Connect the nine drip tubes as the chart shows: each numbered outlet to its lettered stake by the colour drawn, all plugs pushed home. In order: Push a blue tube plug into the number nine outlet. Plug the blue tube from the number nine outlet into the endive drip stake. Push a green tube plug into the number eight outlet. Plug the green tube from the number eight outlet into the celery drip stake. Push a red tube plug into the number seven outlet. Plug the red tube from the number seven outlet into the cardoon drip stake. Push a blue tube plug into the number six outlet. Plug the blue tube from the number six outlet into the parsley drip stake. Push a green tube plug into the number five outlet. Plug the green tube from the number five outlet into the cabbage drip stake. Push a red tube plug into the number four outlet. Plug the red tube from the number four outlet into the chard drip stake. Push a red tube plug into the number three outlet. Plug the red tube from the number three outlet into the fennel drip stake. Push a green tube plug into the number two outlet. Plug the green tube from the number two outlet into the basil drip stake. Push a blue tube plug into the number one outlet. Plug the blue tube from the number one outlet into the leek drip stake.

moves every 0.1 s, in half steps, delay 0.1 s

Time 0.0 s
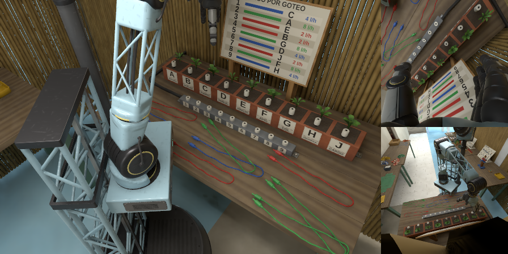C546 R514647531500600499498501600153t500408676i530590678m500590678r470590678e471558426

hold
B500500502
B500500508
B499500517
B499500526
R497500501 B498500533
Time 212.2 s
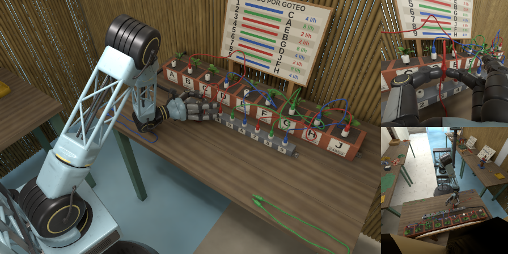C546 R504708493589500545545500411006t500483658i530595676m500512660r470594676e458599426

R518528518
R510516507
hold
hold
hold
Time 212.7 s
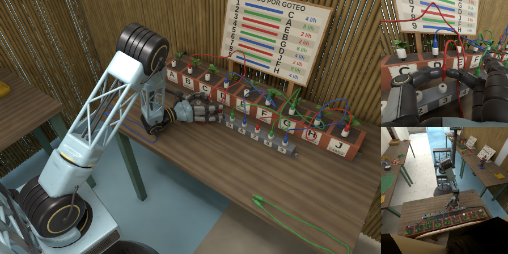C546 R509714498589500546546500411006t500483658i530595676m500512660r470594676e462606429

hold
hold
hold
R497504501
R496508500500498500500t500515490i500501499m500476483r500501500
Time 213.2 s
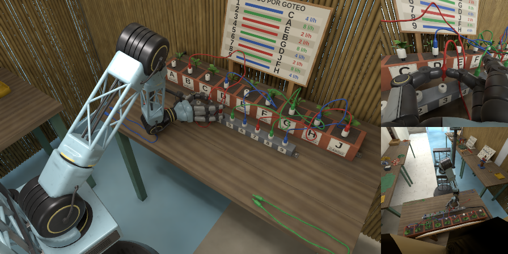C546 R509714498589500546546500411006t500483658i530595676m500512660r470594676e462606429

R496512500t500517489m500473481
R498512499t500518489m500472480
R500512500i500499500r500499500
R500512500t500518488
R500512500
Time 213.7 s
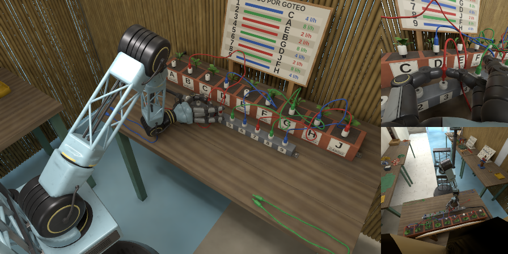C546 R508717498588500547547500412006t500484658i530595676m500512661r470595676e462608430

R500512500
R500510500
R500512500
R500514500
R500516500
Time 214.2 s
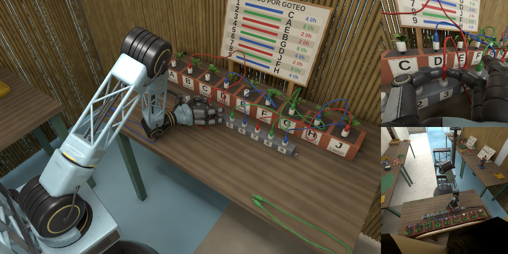C546 R508720498589500547547500411005t500484658i530594676m500512661r470594676e463611432

R500514500
R500516500
R500520500
R500520500
R500514500
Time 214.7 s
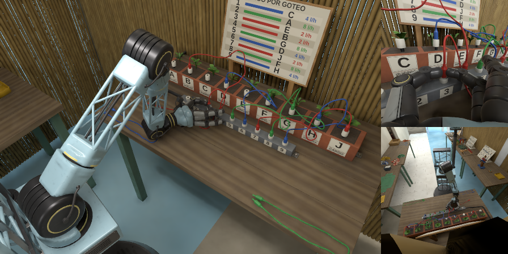C546 R509722498589500547547500411005t500484658i530594676m500512661r470594676e464613433

R500514500499500502500
hold
hold
R500510500t500509495m500484491
R500508500500500500500t500501500m500499500
Rt500499500m500501500
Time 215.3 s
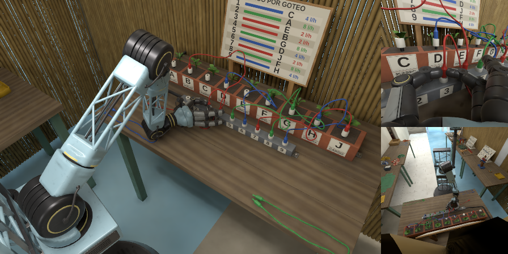C546 R508722498589500546546500411005t500484658i530594676m500512661r470594676e464613433

R500506500t500499500
R496500498t500498500m500501500
R488496496t500498500i500502499m500501500r500502499
R478490495499500502500t500494500i500504498m500505500r500504498
R466484496496502507500t500490500i500517491m500508499r500514493
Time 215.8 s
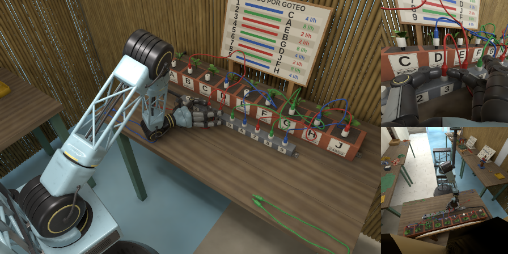C546 R507722497589500546546500411009t500482658i530595676m500514661r470595676e464613433

R449476498491508518500t500494499i500520489m500507499r500522488
R433472499487512529500t500497500i500517490r500520488
R426468504486516540500i500515489m500501500r500515490
R426470508486520544500t500501500i500511492r500509492e463420446
R426472515487522547500i500509493r500507494e466430448
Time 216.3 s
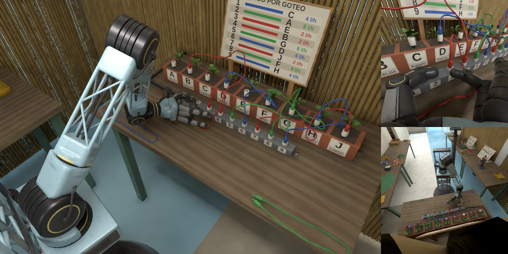C546 R492716497590524537538502407023t500476658i530618662m500522660r470619662e456599427

R424474519487522550500e471442453
R417472524492522550500e475454462
R412474530494524551500i500502498e483468473
R404478537495524549500e491486486
R401480543495526549500
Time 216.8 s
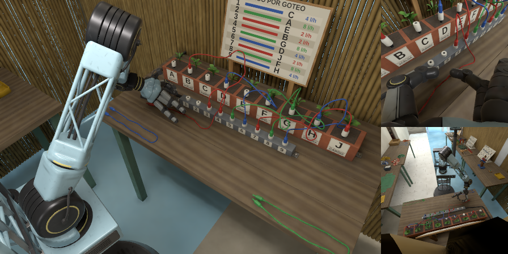C546 R470711503577562517516507402022t500476658i530622659m500521660r470625657e449585417

R407486544495526549500
R419494543495528547500
R433500537495528547500
R447506531497528548500
R461510527497528548500
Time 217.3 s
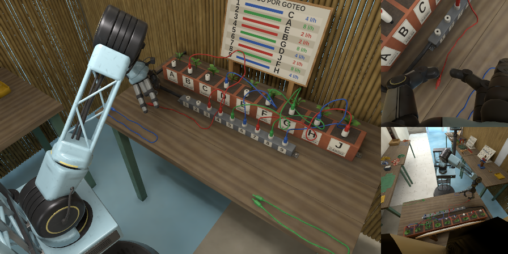C546 R448709513548588499489504401022t500476658i530623659m500521660r470625657e451589420

R470514523497526548500
R476518519498524546500
R484520514498524542500
R489522512499520536500
R493526510499514531500
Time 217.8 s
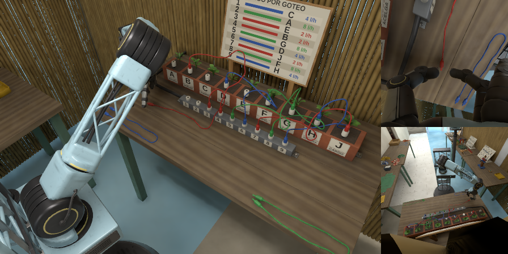C546 R440713517510599490467494406022t500476658i530623659m500521660r470625657e464600421

R495524504500510522500
R502522501500506513500
R500514500
hold
R500500500
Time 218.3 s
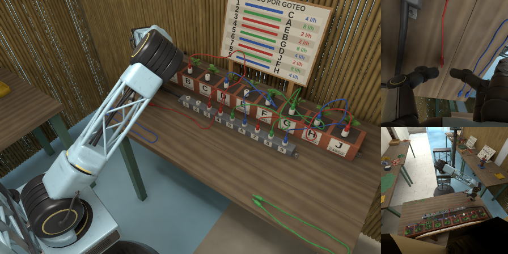C546 R439718518496599490463489408022t500476658i530623659m500521660r470625657e471608421

hold
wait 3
R500514500
R497530501
R496552500
R496564500500498500500
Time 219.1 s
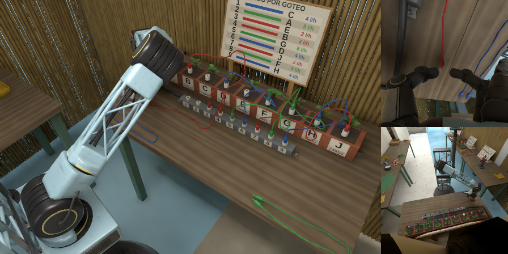C546 R439722519496599490462489408022t500476658i530623659m500521660r470625657e472611423

R497564501
R497552501
R500536500
R500522500
R500510500
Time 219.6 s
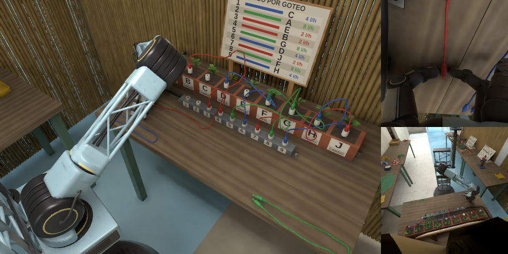C546 R438736519496599490463489408022t500476658i530623659m500521660r470625657e473617427

hold
hold
Rt500503501i500502498m500496500
Rt500504501m500495500
Rm500495500
Rt500504500m500495500
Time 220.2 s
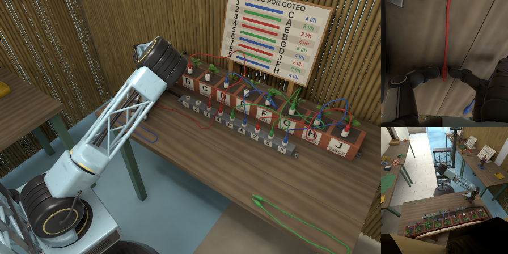C546 R438736519496599490463490408018t500478658i530622659m500519660r470625657e473617427

Rt500503500m500495500
Rt500503500m500495500
Rt500500499m500497498
Rt500504497i500500499m500492495r500495504
Rt500507495i500496503m500486491r500493506
Rt500509495i500493506m500484491r500493506
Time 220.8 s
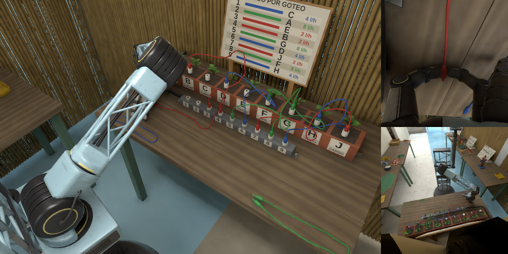C546 R438736519496599490463489408010t500481657i530621660m500514660r470624657e473617427

Rt500510496i500493505r500492506
Ri500495503m500485492r500492506
Ri500496503m500485492r500492506
Ri500493504r500492505
Ri500493505r500492505
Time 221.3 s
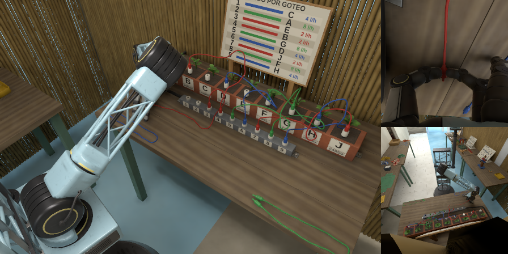C546 R438736519496599490463489408006t500483657i530610668m500512659r470611668e473617427

R504494497501498498500i500496502r500492505
R507480490499496493500i500497502r500492505
R519462476500494482500t500509495i500502499r500493504
R535446460500488470500
R554436445498484461500e459416462
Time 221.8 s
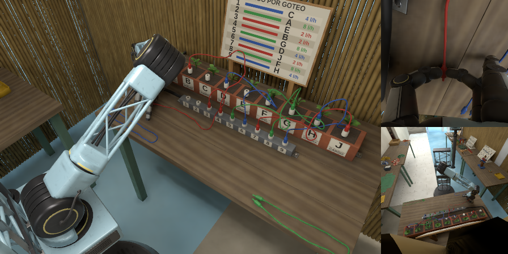C546 R441731516505599491466493406006t500483657i530602674m500512659r470600675e469608423

R567432433499480454500e453410453
R574434428498478452500
R578436424497480453500r500498500
R582438426496482455500
R585440425496482455500
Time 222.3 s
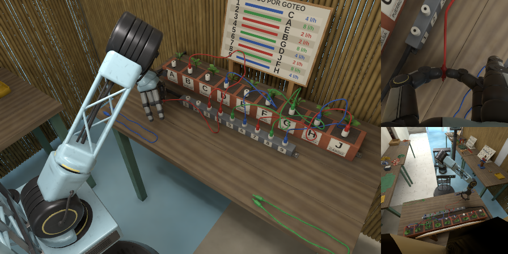C546 R458716500540591494481502402006t500483657i530606672m500512659r470598675e460589412

R586440423496482457500r500498501
R586442426497484458500
R590446428497484458500e463454446
R593446431497486458500e469462452
R594448432497488458500e473468457
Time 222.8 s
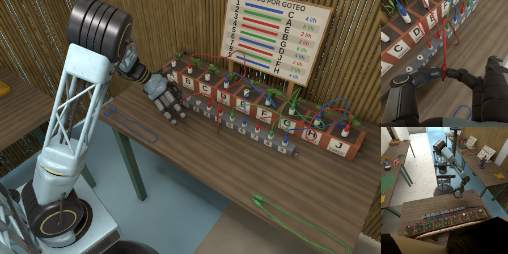C546 R480701481571571501498503400006t500483657i530606672m500512659r470595676e447573397

R596448433499488459500e478474461
R599450437500488457500e488482467
R604452439501488455500e501492473
R608454446504488454500e516502479
R611456452505486455500e532510483
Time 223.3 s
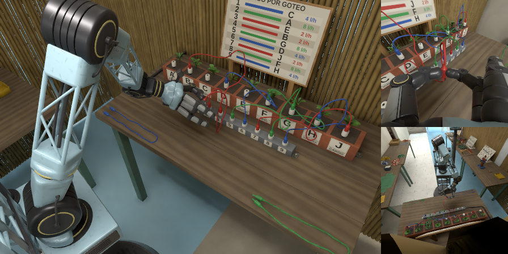C546 R506687464591541510510501401006t500483657i530606672m500512659r470595676e443567386

R612460464507482456500e549518488
R611466477509480457500
R605474499510476464500
R596486519508472472500
R582500546507472483500
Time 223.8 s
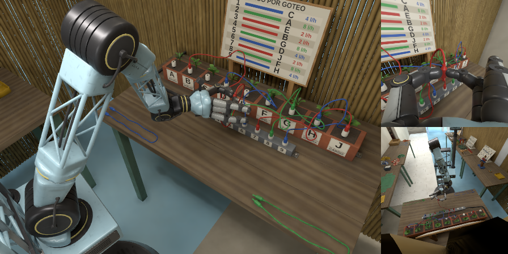C546 R534676457596507526526500404006t500483657i530606672m500512659r470595676e454571382

R569514575504472493500
R550528599501478498500
R532540612
R515550617
R504554613
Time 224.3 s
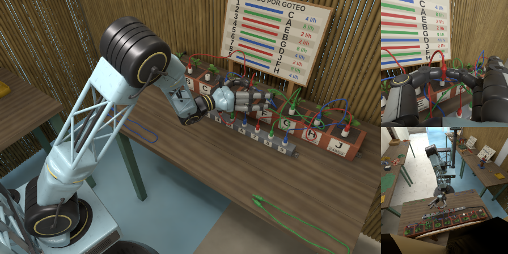C546 R550680477590499544544500410006t500483657i530606672m500512659r470595676e469583387

R497552596
R496550577
R498542555
R503532533t500510495m500483491
R502520517
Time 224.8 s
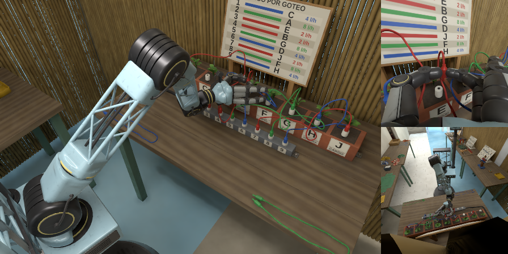C546 R550693499590499544544500410006t500483657i530606672m500512659r470595676e477599403

hold
hold
R500500500
hold
hold
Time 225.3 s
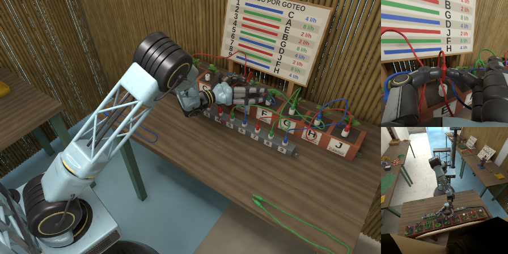C546 R551696501590499544544500410006t500483657i530606672m500512660r470595676e478601405

hold
hold
hold
R505506496499500502500
R506514492
R505520494500496500500
